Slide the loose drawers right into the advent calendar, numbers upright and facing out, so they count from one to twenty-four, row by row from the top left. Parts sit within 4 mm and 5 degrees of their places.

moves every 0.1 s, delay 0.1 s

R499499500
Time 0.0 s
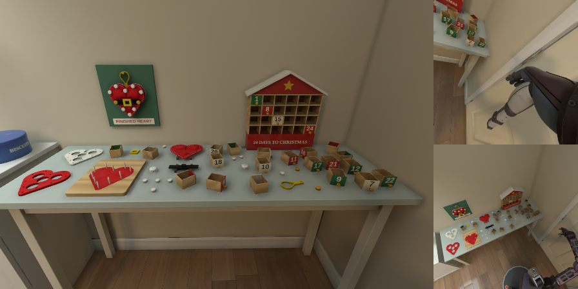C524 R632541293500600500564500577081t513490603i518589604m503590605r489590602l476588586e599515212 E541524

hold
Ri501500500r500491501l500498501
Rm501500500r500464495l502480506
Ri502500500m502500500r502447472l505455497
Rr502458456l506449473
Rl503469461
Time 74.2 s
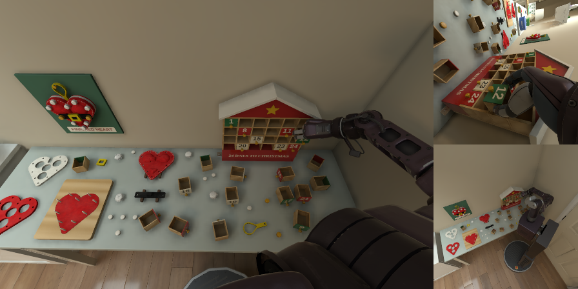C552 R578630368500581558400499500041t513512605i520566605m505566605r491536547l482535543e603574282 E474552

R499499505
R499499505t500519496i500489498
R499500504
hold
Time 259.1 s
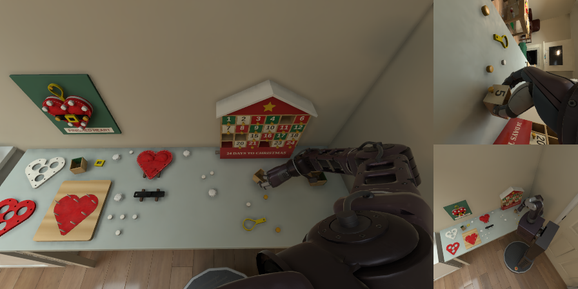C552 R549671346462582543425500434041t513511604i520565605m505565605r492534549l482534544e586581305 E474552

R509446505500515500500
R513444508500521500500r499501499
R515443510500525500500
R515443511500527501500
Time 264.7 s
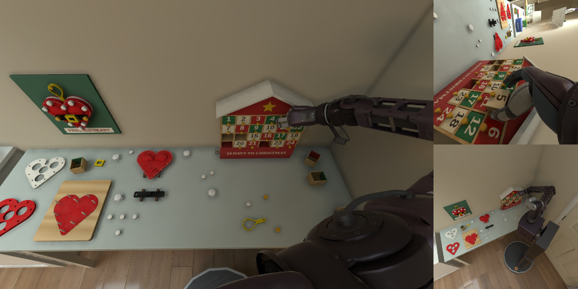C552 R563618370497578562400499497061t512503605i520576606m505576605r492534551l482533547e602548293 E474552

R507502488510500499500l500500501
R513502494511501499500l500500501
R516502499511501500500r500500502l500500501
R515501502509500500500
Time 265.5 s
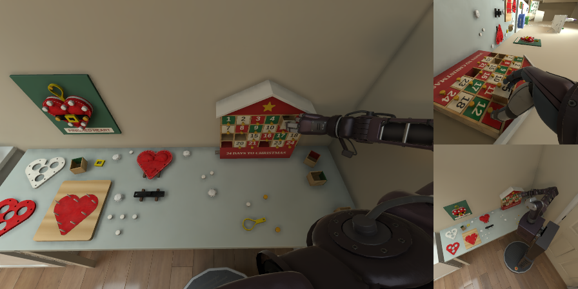C552 R570619370498563578400500498060t512503605i520576606m505576605r492533555l482533549e605547288 E474552

R499500514
R499500511
R499499508
R498499505
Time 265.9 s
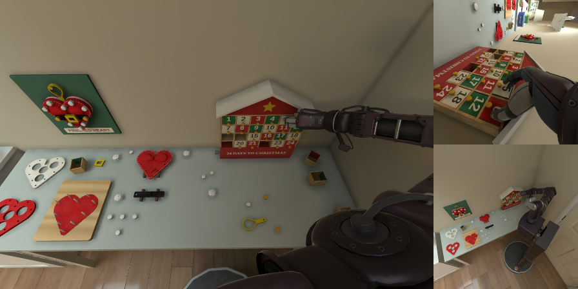C552 R570619375498563578400499498060t512503605i520576606m505576605r492533555l482533550e603549291 E474552

R499499503
hold
hold
hold
R502498490t500495500i500505500m499507500
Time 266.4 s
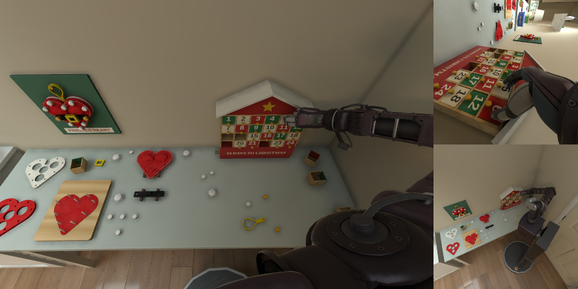C552 R570619376498563578400500497060t512503605i520576606m506575605r492533555l482533550e603550292 E474552

R505495479500501501500m498508500
R512490472495508502500i500503500m499505500
R517485474490516504500m500501500
R524480479487521507500m501499500
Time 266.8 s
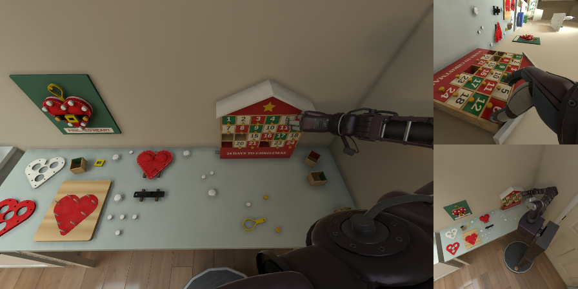C552 R573617369500564577400498501071t512498605i520580606m505582605r492533555l482533550e605545287 E474552

R528477485486524509500
R531476490487526511500m500499500
R532476493488526511500
R532478494490526512500
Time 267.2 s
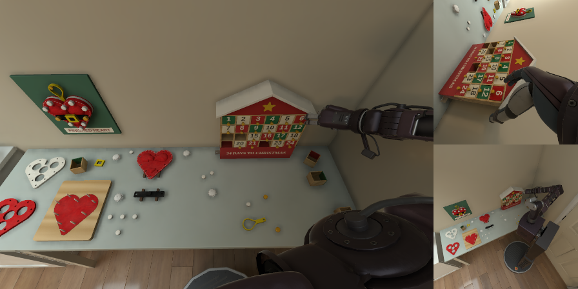C552 R584609363514578561406490534070t512498605i520580606m505581605r492533555l482533550e607534279 E474552

R529482494492526512500
R526487495493527512500
R523491495494527512500
R520495496495528511500
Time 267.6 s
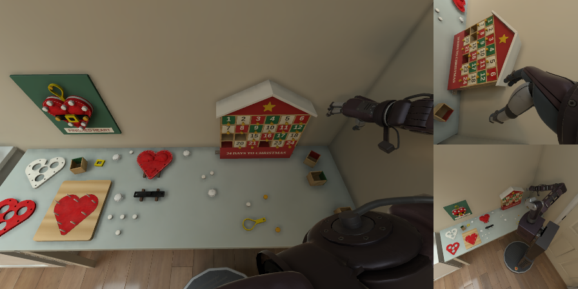C552 R597602360519588544428482567070t512498605i520580606m505581605r492533555l482533550e605525275 E474552

R517498495497528511500
R514502495498528510500
R513505495498529509500
R510509496498529509500
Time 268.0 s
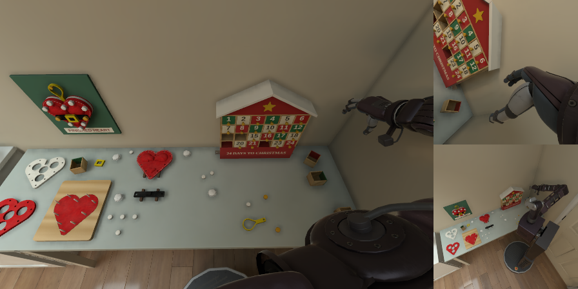C552 R605602358520593532462477590070t512498605i520580606m505581605r492533555l482533550e608528268 E474552

R508511497499529508500
R506513497499529507500
R505514497499530506500
R503516497499530506500
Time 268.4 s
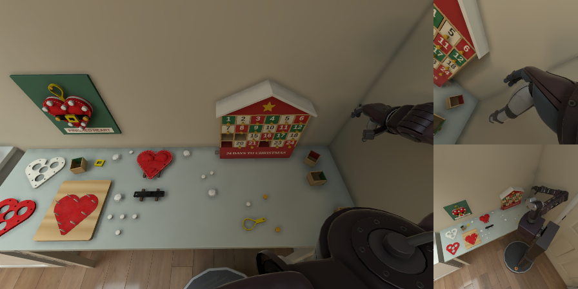C552 R609606356519596521504477597070t512498605i520580606m505581605r492533555l482533550e611542263 E474552

R501518498499530506500
R499520498499530506500
R498522497498531506500
R496524497498530506500
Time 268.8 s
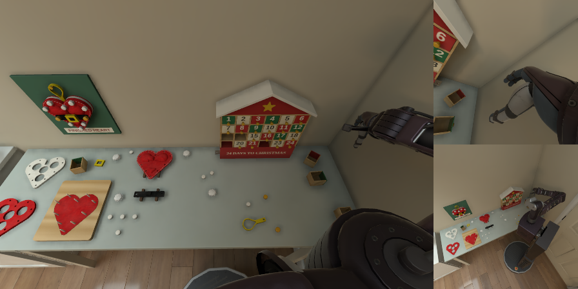C552 R610614354517598512545481587070t512498605i520580606m505581605r492533555l482533550e611549268 E474552

R494527497498530506500
R492530498499530505500
R491532498499530505500
R490536498499530506500
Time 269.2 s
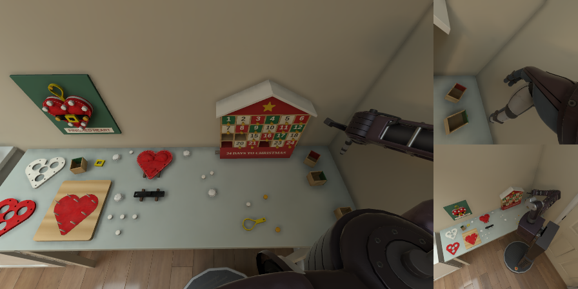C552 R609625353512599504578488561070t512498605i520580606m505581605r492533555l482533550e608551281 E474552

R490539497499530507500
R491544497500529507500
R492548498501527506500
R493548498501518503500
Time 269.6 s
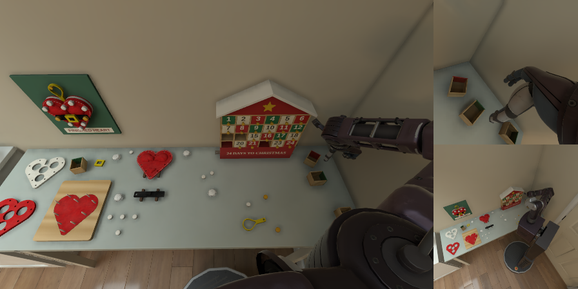C552 R605640352504600499597497525070t512498605i520580606m505581605r492533555l482533550e600555297 E474552

R494545498
R496536498500501500500
R498526499
R499515499
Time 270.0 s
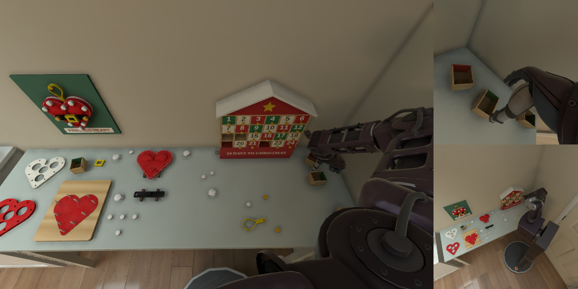C552 R603659351501600500600499509070t512498605i520580606m505581605r492533555l482533550e590562308 E474552

R499509499e497509500
hold
hold
hold
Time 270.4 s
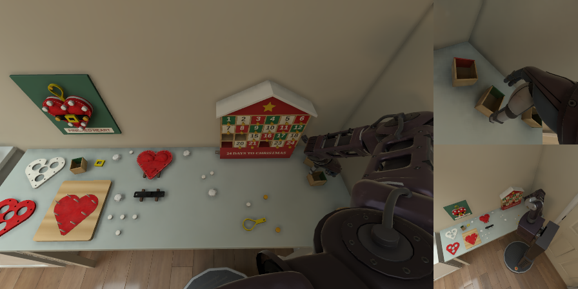C552 R603664351501600500600499509070t512498605i520580606m505581605r492533555l482533550e588566309 E474552

hold
hold
hold
R500499499
hold
R500499499
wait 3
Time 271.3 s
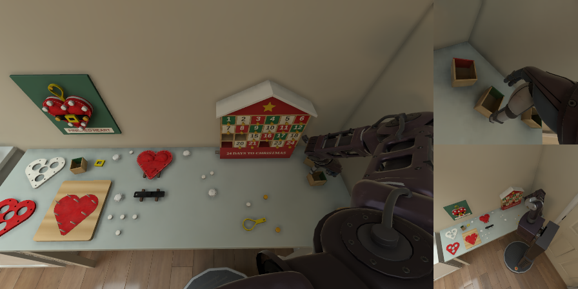C552 R603664351501600500600499509070t512498605i520580606m505581605r492533555l482533550e589566309 E474552

R499509499
R499519499500500501500
R499524499
R499521500t500504500i500496500m500496500
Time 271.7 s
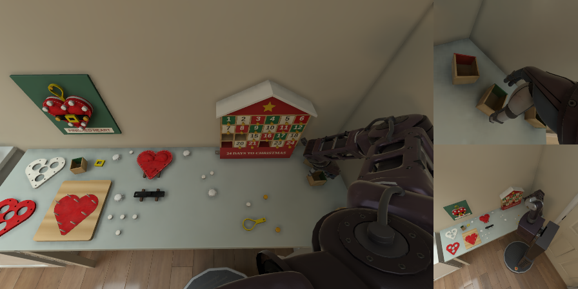C552 R603669351500600500600500509070t512498605i520580606m505581605r492533555l482533550e587569310 E474552

R499516500t500505501i500499500m500497500l501500499
R499510499t500503500i500497500m500497500l501500500
R499505499t500505500m500497500
Rt500500499m500499500
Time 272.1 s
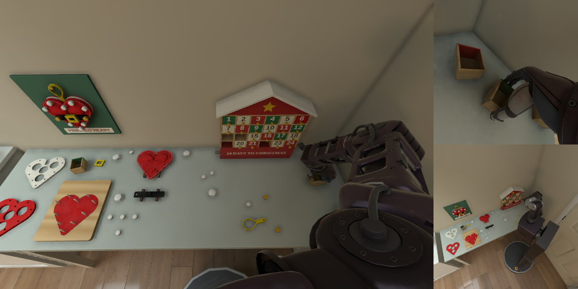C552 R603675351500600500600500509063t513502605i520578606m505577605r492533555l482533550e583574312 E474552

Rt500505500i500498500m500496500r500500499l500500499
Ri500496500m500495500r500501500l500501500
Rt500505500m500495500l500501500
Ri500496500m500495500l500500501
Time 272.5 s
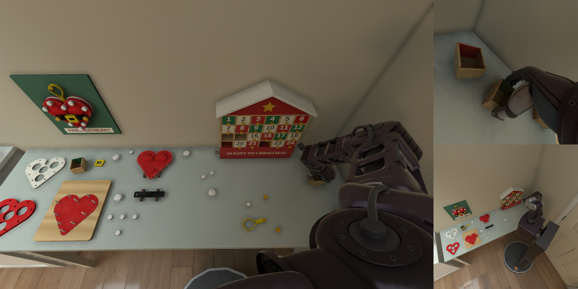C552 R603675351500600500600500509055t513506605i520574606m505573605r492534555l482533550e582575312 E474552

Rt500498500i500496500m501500500
Ri500501500m500501500r500499500
Rt500508500i500499500m500497500l500500499
Rt501515499i499495500m500493499r500500497l500500498
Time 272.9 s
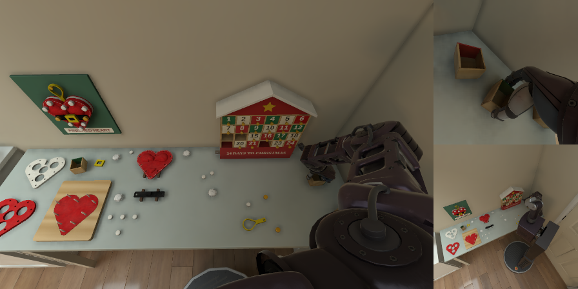C552 R603675351500600500600500509056t513505605i520573606m505573605r492534556l482533550e582575312 E474552

Rt501520498i499491500m500490499l501500498
Rt501518498m500490498l501500498
Rt501518498i499490499m500489498r500500498l501500498
Rr500500498
